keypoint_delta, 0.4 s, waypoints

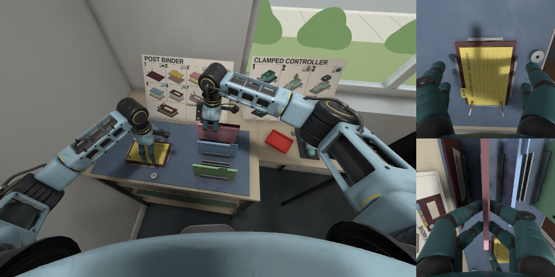R 13 499 380, 0 100 -1, -16 -1 -99, 1, tips 19 -9 130, 19 9 131, -19 9 130, -19 -8 130. L -225 568 328, 0 100 4, -17 4 -98, 112, tips 19 66 131, 19 -66 131, -19 -66 132, -19 66 131. Base. Camera 650, 0 84 54, 100 0 0

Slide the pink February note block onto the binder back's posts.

R445413522478499469472494480t500525485i500464473m500464474r500534475 L487461455523524562584453530m500500500r500500500 B500500500
